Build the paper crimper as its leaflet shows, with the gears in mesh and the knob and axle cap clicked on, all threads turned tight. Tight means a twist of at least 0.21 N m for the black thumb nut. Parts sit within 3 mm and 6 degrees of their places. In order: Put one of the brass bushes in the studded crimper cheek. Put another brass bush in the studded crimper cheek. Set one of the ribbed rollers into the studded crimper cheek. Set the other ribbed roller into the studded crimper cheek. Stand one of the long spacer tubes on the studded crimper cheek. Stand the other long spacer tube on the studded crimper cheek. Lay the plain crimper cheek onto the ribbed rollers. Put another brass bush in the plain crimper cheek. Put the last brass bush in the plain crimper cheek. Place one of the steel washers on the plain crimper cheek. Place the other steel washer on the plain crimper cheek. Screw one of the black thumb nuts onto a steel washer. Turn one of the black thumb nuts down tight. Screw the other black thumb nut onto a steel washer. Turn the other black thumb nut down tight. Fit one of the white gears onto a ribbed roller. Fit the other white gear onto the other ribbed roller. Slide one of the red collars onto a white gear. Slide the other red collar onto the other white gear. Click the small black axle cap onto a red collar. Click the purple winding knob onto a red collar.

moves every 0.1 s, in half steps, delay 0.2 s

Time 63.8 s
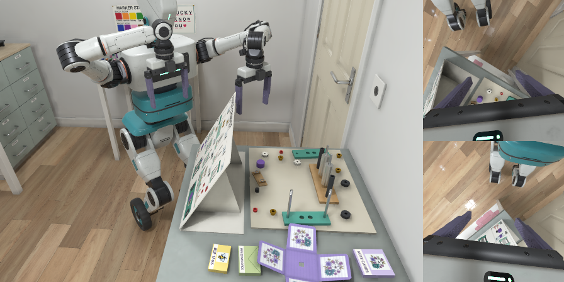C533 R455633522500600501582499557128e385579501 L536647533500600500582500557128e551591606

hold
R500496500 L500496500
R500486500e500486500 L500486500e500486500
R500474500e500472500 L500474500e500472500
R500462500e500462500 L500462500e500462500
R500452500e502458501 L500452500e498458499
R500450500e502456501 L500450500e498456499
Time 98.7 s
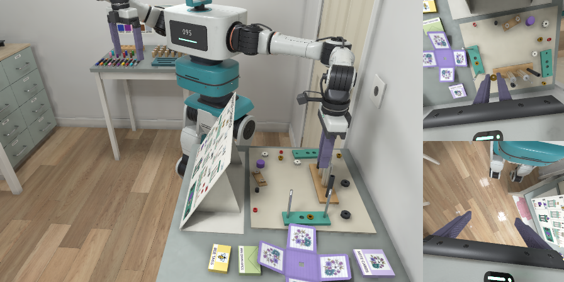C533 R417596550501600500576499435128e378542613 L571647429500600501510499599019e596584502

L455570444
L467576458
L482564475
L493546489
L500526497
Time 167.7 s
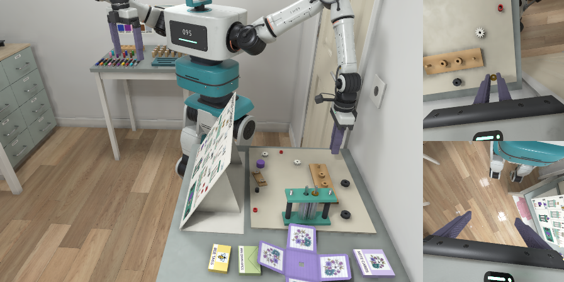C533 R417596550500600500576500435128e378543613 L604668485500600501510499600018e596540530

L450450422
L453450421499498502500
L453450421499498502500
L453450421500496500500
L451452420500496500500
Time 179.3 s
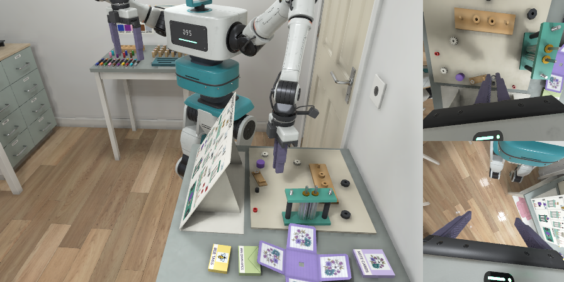C533 R417596550501600500576499435128e378543613 L551657447499600500516500401014e565535497

L563458430
L565462429
L565466429
L562472432
L557480438
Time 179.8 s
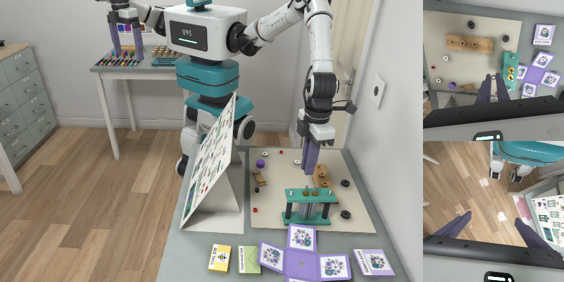C533 R417596550501600500576499435128e378543613 L568645428499600501516501401014e571544494

L543490455
L529498470
L514500483
L503502493
L500502497
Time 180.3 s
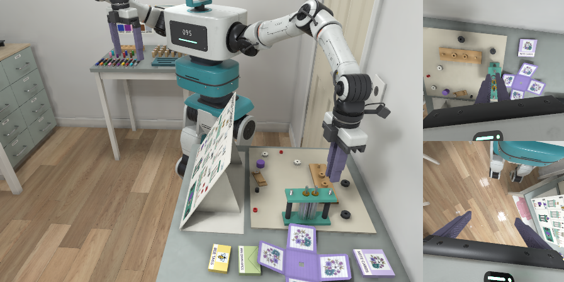C533 R417596550501600500576499435128e378543613 L578643417500600501516501401014e571553488

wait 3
L500500500
hold
hold
L502516501
L503532500
L503538500
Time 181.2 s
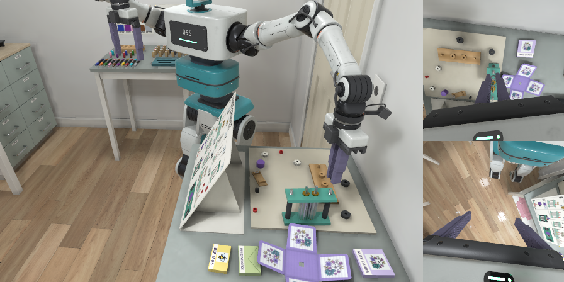C533 R417596550501600500576499435128e378543613 L578644417500600500516500401014e571554488

L501534498
L500524500
L500516500499500502500
L500514500
L500514500
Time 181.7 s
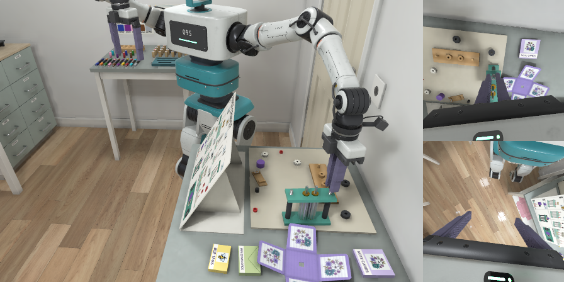C533 R417596550501600500576499435128e378543613 L579652417500600500516500401014e572558487

L500518500
L500520500
L500512500
L500504500
hold
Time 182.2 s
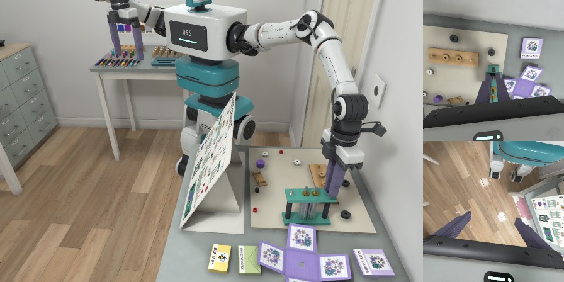C533 R417596550501600500576499435128e378543613 L579656417499600500516500401014e572560486

hold
hold
L500502500500500500511
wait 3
L500498500
L499480502
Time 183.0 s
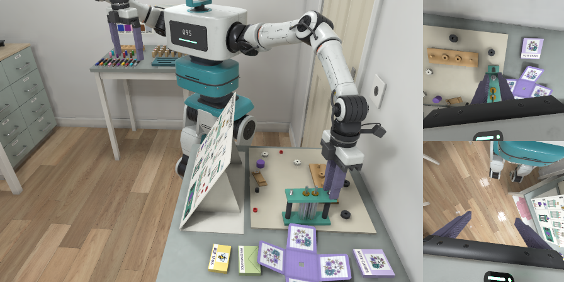C533 R417596550501600500576499435128e378543613 L579656417499600500516500401025e572560486

L496458505
L483448517
L471452533
L456470555
L445492572
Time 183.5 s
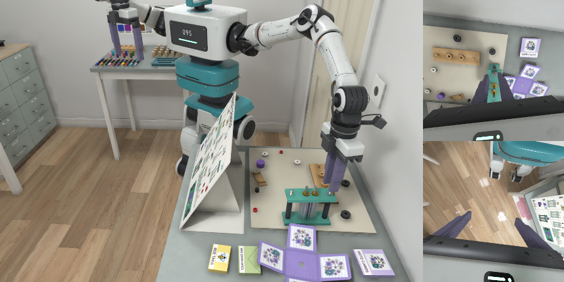C533 R417596550501600500576500435128e378543613 L576648420499600499516500401025e572550491

L438512581
L435526581
L435538581
L436544580
L439546577
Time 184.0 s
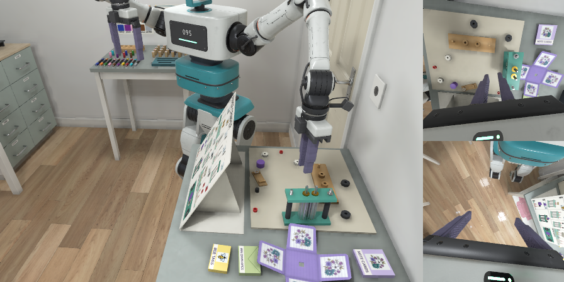C533 R417596550501600500576500435128e378543613 L561649439500600499516499401025e569535500

L442550576e478492495
L440554575e482502488
L441556573e476508478
L446556567e457508471
L451554558e438510466
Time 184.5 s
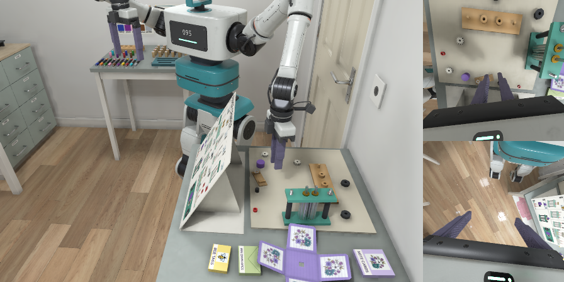C533 R417596550500600500576500435128e378543613 L543665462500600500516500401025e561533497

L463544542
L478532528
L489518514
L496508505
hold
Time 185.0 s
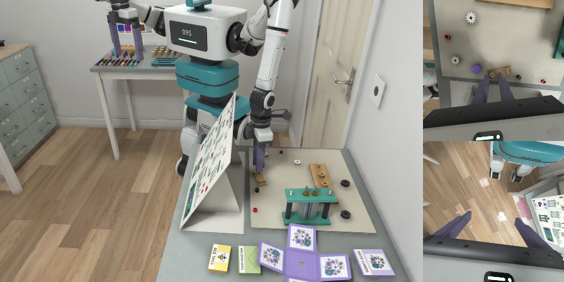C533 R417596550501600500576500435128e378543613 L534675472500600500516500401025e547536490

hold
hold
hold
hold
L503516500
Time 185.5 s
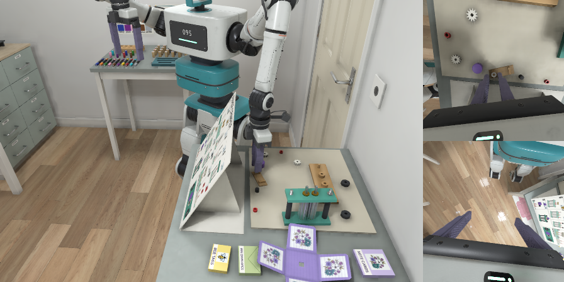C533 R417596550501600500576499435128e378543613 L534675472499600500516500401025e547536490

L504530498
L504524498
hold
hold
L500500500500500500487
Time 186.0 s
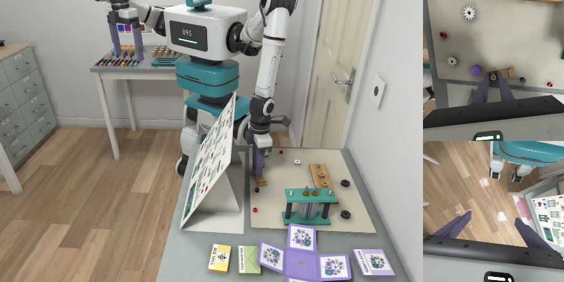C533 R417596550501600500576499435128e378543613 L535680472499600500516500401025e545539487

hold
hold
hold
hold
hold
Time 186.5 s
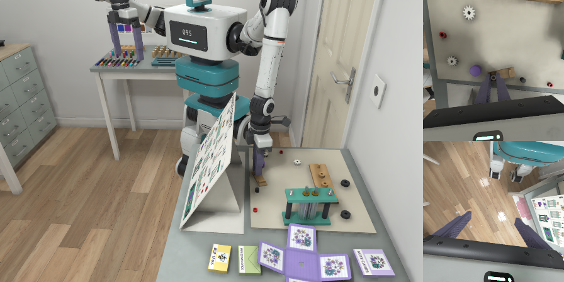C533 R417596550501600500576499435128e378543613 L535680472499600500516500401015e545539487

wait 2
L502478494
L505454484
L513438462
L520432437
L524436419
L526442410
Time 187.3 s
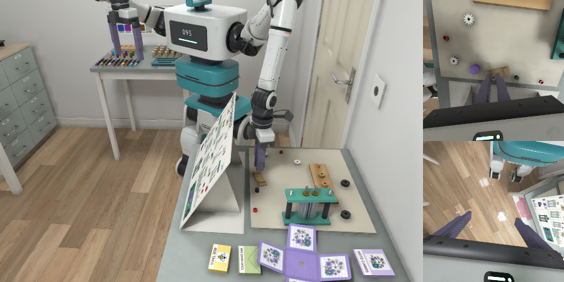C533 R417596550501600500576499435128e378543613 L537667464499600500516500401015e557534495

L528446407e537520502
L528448407e526524493
L528452404e515528484
L529456403
L529458406
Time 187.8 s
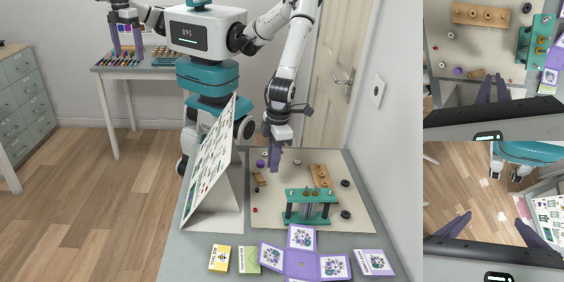C533 R417596550501600500576499435128e378543613 L545652439499600500516501401015e567540495

L526462413
L521472432
L513482454
L508492473
L503496487
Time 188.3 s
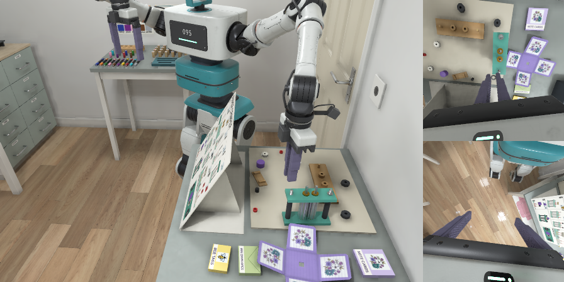C533 R417596550501600500576499435128e378543613 L551644420499600501516501401015e564548487

hold
hold
hold
hold
hold
hold
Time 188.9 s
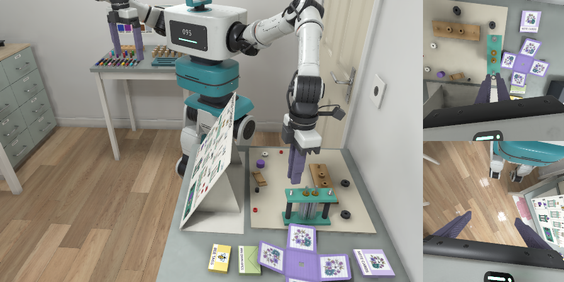C533 R417596550501600500576499435128e378543613 L551643417499600500516500401015e564549487

hold
L500516500
L500532500
L502538501
L500534500
L500524500
L500516500
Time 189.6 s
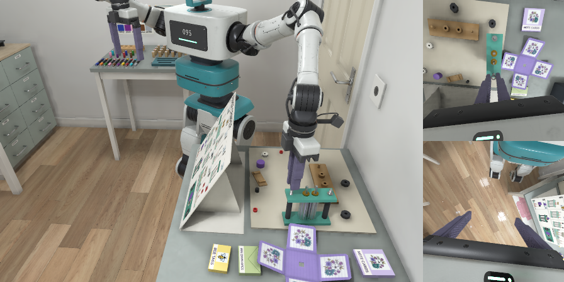C533 R417596550501600500576499435128e378543613 L551651418499600500516500401015e563552485

L500514500
L500514500
L500518500
L500520500
L500514500
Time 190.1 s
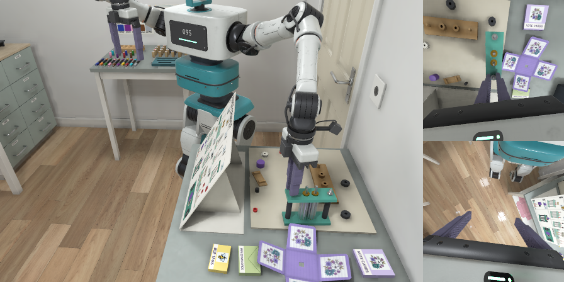C533 R417596550501600500576499435128e378543613 L551655418499600500516500401015e563554484

hold
hold
L500500500500500500510
hold
hold
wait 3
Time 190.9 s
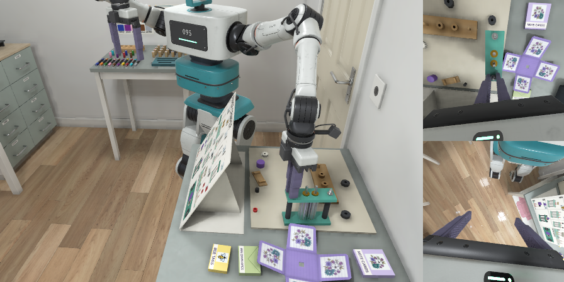C533 R417596550501600500576499435128e378543613 L551656418499600500516500401021e563554483

L500490500
L503468500
L513450500
L530442501500498500500
L554448503500496500515
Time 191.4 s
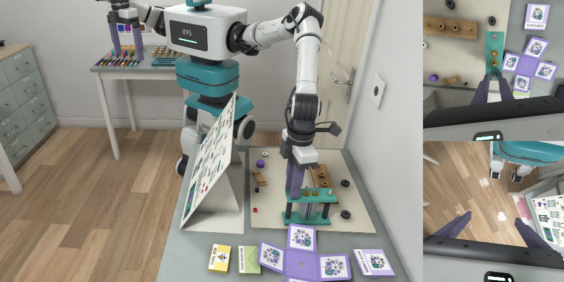C533 R417596550501600500576499435128e378543613 L552652417499600500516500401025e564552485

L579464504
L596488505501496498500
L602510504501496498500
L599530505501496498500
L593548505500496500500
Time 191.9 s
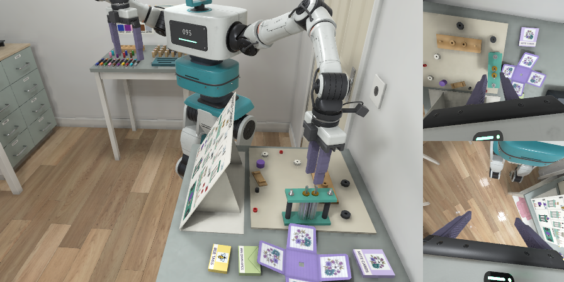C533 R417596550501600500576499435128e378543613 L574643419499600500519500402040e574553490

L582566504498496499500
L566580501
L546588501501498498500
L527592498
L514580498
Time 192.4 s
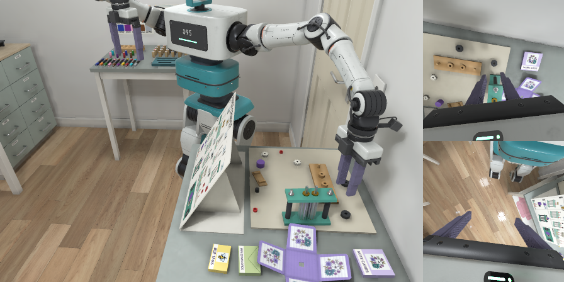C533 R417596550501600500576499435128e378543613 L593659420499600500522500402040e580568489

L506556499
L501532498
L500516497
hold
L498502499
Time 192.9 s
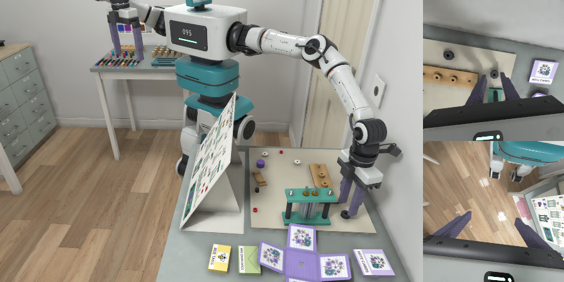C533 R417596550501600500576499435128e378543613 L595675420499600500522501403040e578577486

hold
hold
hold
hold
L501510498
L501520498
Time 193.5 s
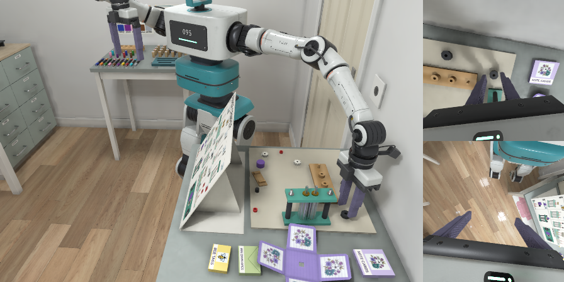C533 R417596550501600500576499435128e378543613 L595676420499600500522500402040e578577485

L501524498
L501520498498500499500e485502493
Le488496493
L500502500
hold
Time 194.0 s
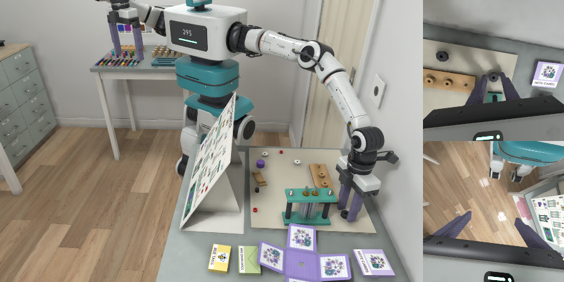C533 R417596550501600500576499435128e378543613 L595680419500600500522500403040e575579483

hold
L499500502500500500482
hold
L502500501
L502500501
hold
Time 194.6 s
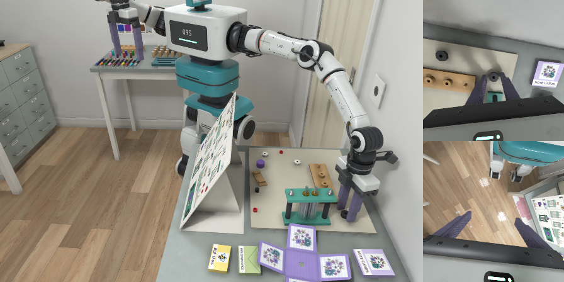C533 R417596550501600500576499435128e378543613 L595680419500600500522500403026e575579483

hold
hold
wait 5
L500482497
L500460497
L494434498
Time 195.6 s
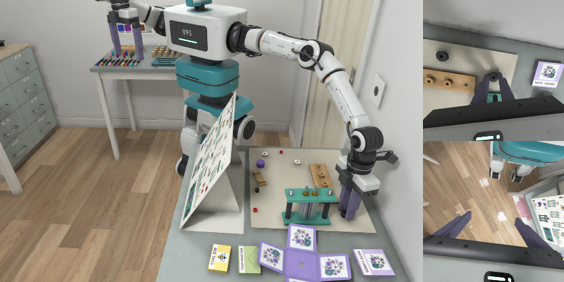C533 R417596550501600500576500435128e378543613 L595679419500600499522499402026e575578484

L490416500e504442511
L482406501
L476404498503498500500
L467406497
L460412496502498501500
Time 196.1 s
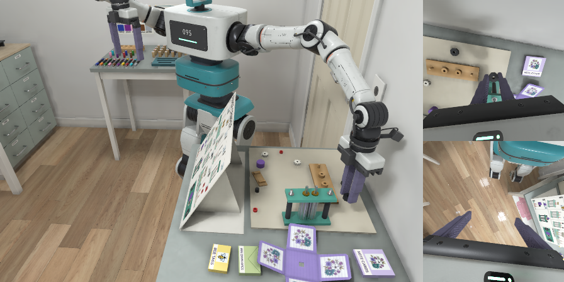C533 R417596550501600500576500435128e378543613 L592657419500600499523499403026e576562487

L455424495
L455436495500498500500
L464456494
L474474497
L486488499
